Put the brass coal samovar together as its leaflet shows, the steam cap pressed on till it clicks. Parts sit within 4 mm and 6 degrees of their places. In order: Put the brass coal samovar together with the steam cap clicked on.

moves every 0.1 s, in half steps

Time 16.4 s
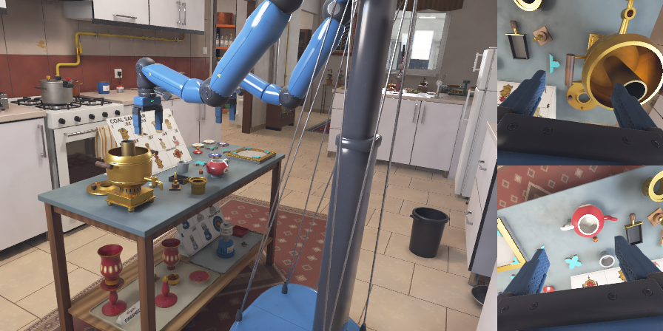C517 R479579665500600500447500415094e543545631 L411578593500600500447500415094e473535552

R498504502 L498504502500500500460
R512512492 L504504493503496505460
R535526479 L520504476506488510460
R557538465 L533506460509482516460
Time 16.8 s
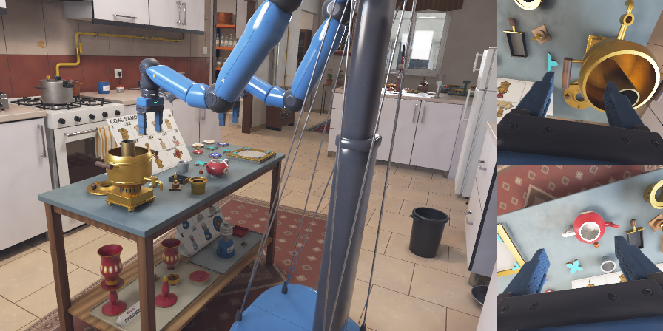C517 R485582662500600500447500415094e548547629 L414578589494600503452500412064e478539549

R571544456502500502500 L539508451511480523460
R578548452 L542514450511478525500
R580550452 L540520449511478527500
R578552454500500500500 L537524451509480526500
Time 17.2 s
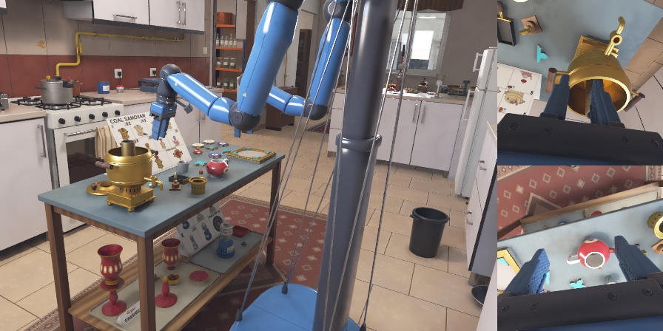C517 R503592651498600501447500415094e567553619 L424581577474596509467500406031e498550536

R576552453 L535530452509480526500
R576552453500500502500 L535534452508478528500
R578550454502500502500 L536536448506478528500
R580550452 L538538447504480528500
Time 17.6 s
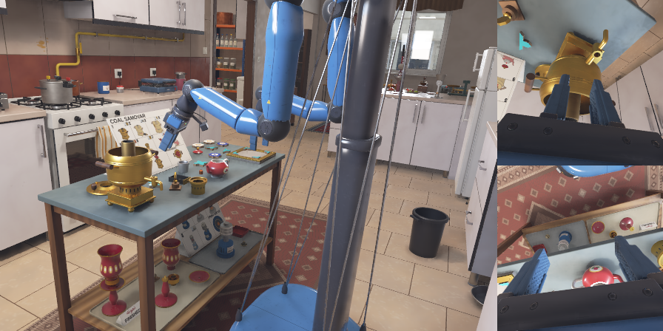C517 R518601642497600502447500415094e588552608 L431587567455589509481500402031e520553522

R578550452 L539540445504480529500
R578550454500500502500 L536540447502480527500
R578550454 L533538452501480523500
R573548455 L521528468501486515500
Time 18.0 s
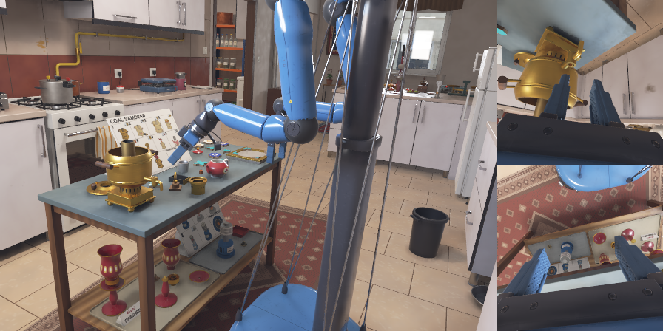C517 R538613629496600502447500415094e608547600 L441595554436577502498500400031e538550509

R566544461502500500500 L507516487
R544530475
R518514492
hold
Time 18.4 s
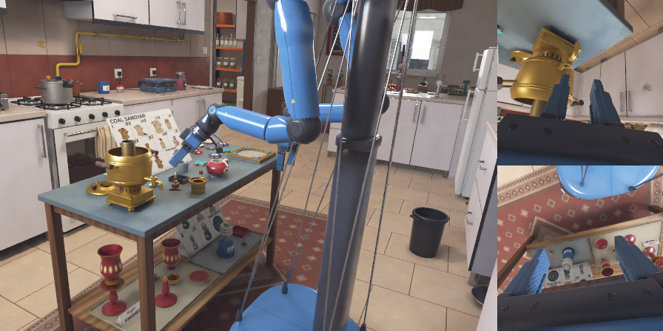C517 R547618624495600503447500415094e619542599 L441596553435576501499500400031e540550507

hold
hold
L500504502500500502500
R498504502
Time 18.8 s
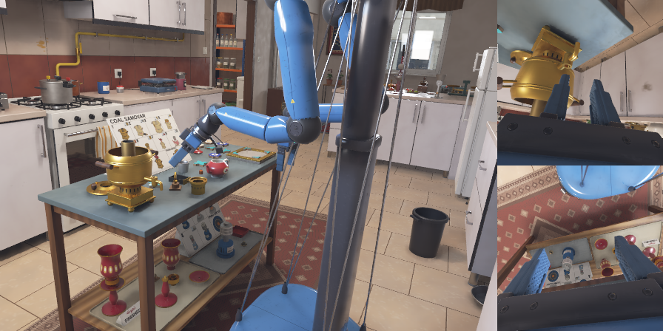C517 R546618624496600503447500415094e619542599 L441596553435576501499500400031e540550507

R497508503
hold
hold
hold
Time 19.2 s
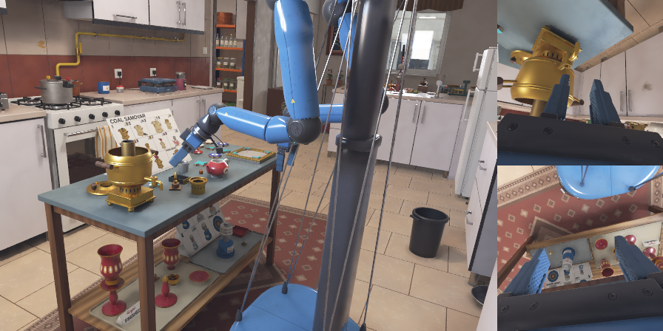C517 R546618625496600503447500415094e619542598 L441596553435576501499500400031e540550507

R498502502 B502497496
B508488484
B516475469
B522464455
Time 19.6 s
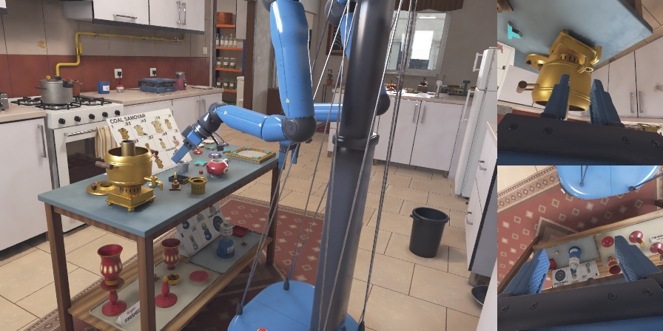C517 R551617633496600504441501419094e621542602 L441596569435576506492501400031e537550515

B526456445
B528452441
B528453442
B524458447
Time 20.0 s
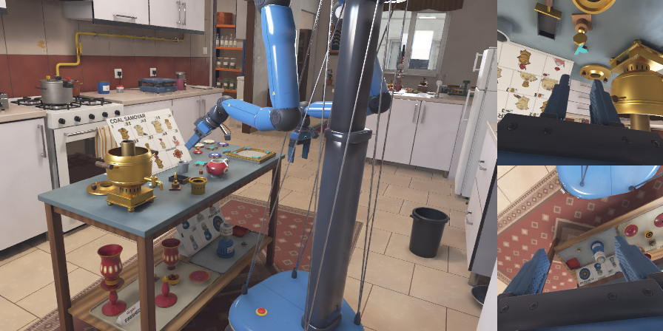C517 R566618661497600503428500431094e629542616 L447596618437576516474500403031e532550544

L500502492 B519467458
B513479473
B505492488
L493506494500500498500
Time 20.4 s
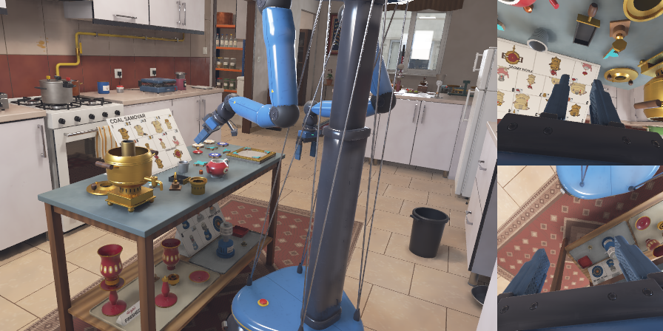C517 R574618669496600504423500436094e635542621 L452596634438576521468500405031e531550559

hold
hold
hold
hold
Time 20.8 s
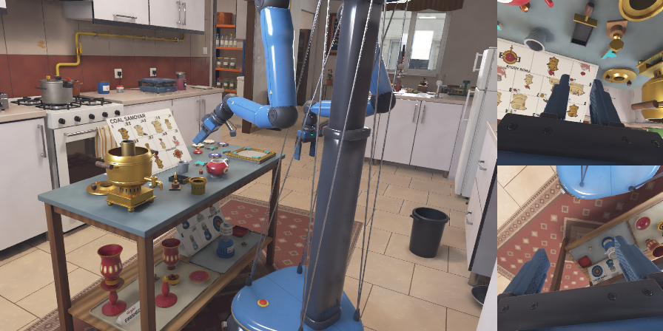C517 R573618668497600505423501436094e634542621 L451596632439576521468500405031e531550558

hold
R499512504e525494489 L498512502e515502477
R498526500e525512489 L496528499e515518477
R498542500e524524491 L496544499e515530477
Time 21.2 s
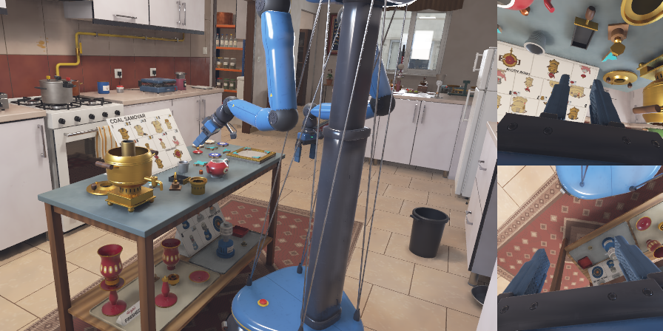C517 R574622668497600504423500436094e634545621 L452600633439576521468500405031e531553559

R498552502e524528493 L498554502e515532477
R499554504e524528493 L499554504e515532477
R501548504e524526491 L499548504e515532477
R502542502e525526489 L500542502e515532477
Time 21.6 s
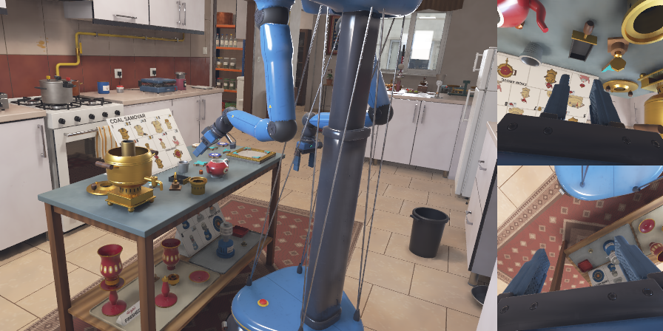C517 R574633669497600504423500436094e634554621 L451610633438576521468500405031e531562559

R500532500e527524489 L500534500e516532475
R498518502e527512489 L498518500e515518477
R498506502
hold
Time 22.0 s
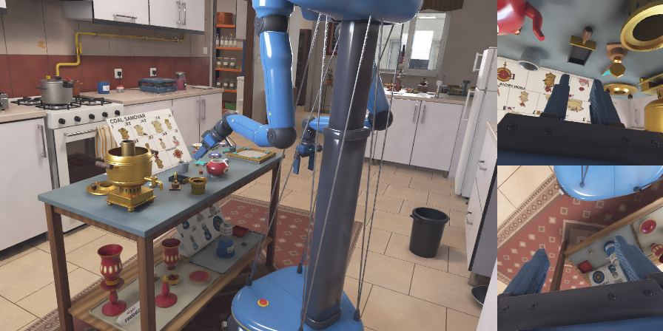C517 R573635668497600504423500436094e635559621 L451613633439576521468500405031e531567558

hold
hold
L494524501500502500500
L490544500500504500500
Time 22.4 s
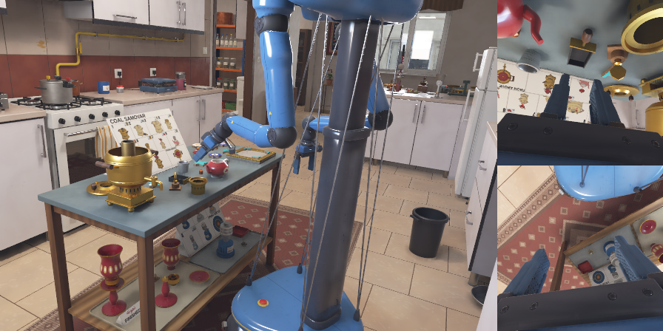C517 R574635668497600504423500436094e635559621 L451615633439576521467500405031e531567559

L486558499498508498500
L485564501498512498500
L487558503500510500500
L489546506500508500500
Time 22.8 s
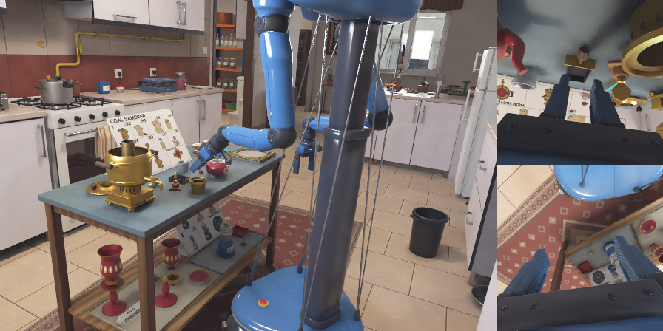C517 R573635668497600504423500436094e635559621 L448627633441577525461500408031e532568562

L493526505500506500500
L498510502
hold
hold
hold
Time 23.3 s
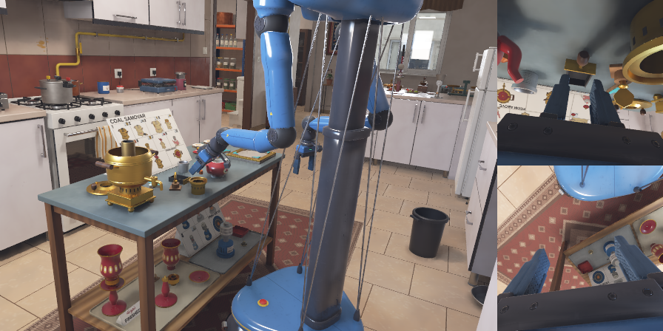C517 R573635668497600504423500436094e635559621 L448630633441577527459500409031e532568563

hold
L497506503
L497508503
hold
L498506502
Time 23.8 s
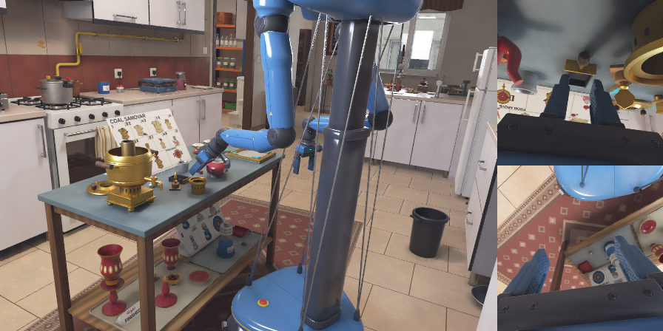C517 R573635668497600504423500436094e635559621 L447630634441577527459500409031e531568563

hold
hold
L491530504
L484556507
L482560508
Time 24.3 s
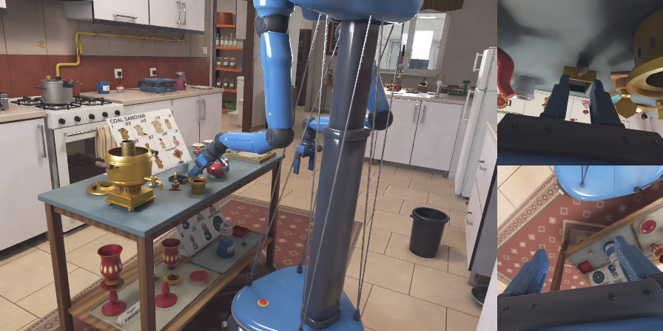C517 R574635668497600504423500436094e635559621 L446636634441577526459500409031e529569565

L486548507
L493530505
hold
hold
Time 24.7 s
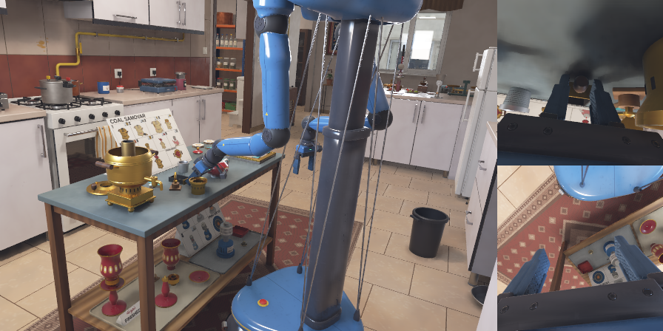C517 R573635668497600504423500436094e635559621 L444643635441577526459500409031e527570568

hold
L498504502500498500477
hold
hold
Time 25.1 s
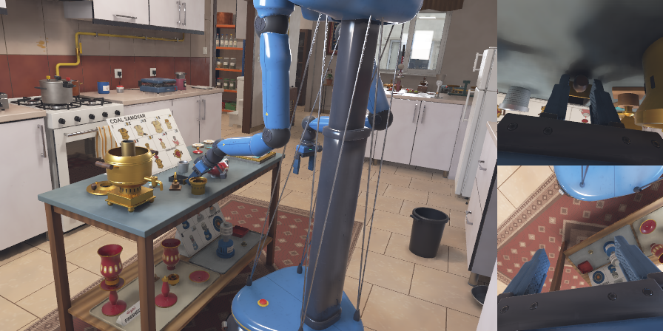C517 R573635668497600504423500436094e635559621 L444642635441576526459500409026e527570568

hold
hold
hold
L500502502
L500488502500498500500
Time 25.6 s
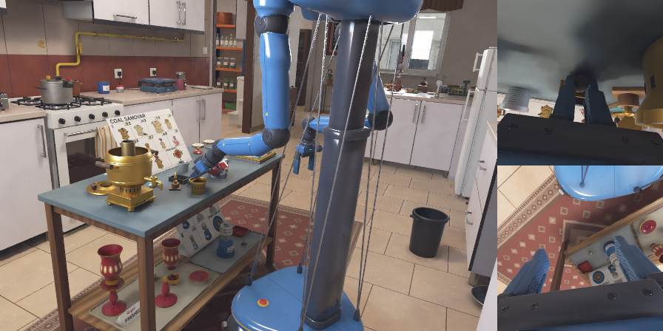C517 R573635668497600504423500436094e635559621 L444642635441577526459500409018e527570568

L498472502500492500500
L494468499500482500500
L490470498500472500500
L482470500500466502500
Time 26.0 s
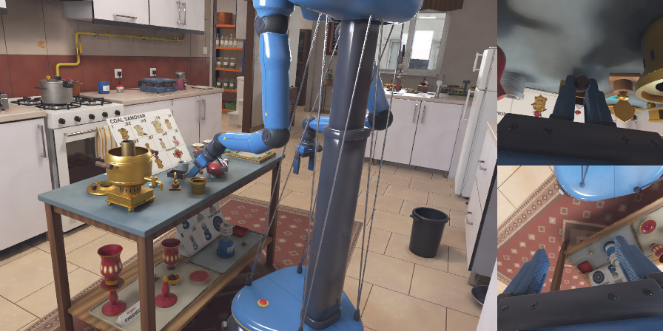C517 R573635668497600504423500436094e635559621 L443636635439577520469500405018e526570568

L477468503500464502500
L473468502500464500500
L469470501500464500500
L465470501500464500500
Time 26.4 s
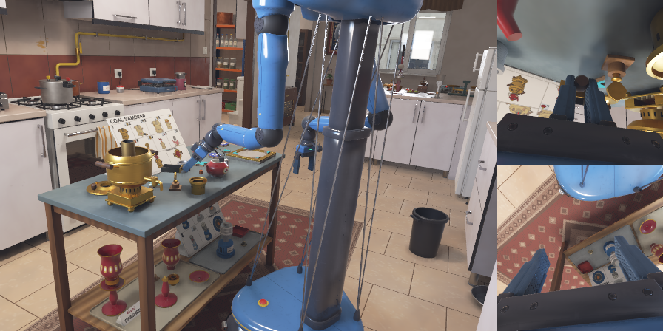C517 R573635668497600504423500436094e635559621 L438628634436576503496500400018e521571574

L465472501498464498500
L464474498498466498500
L464476494500466500500
L468480489500464500500
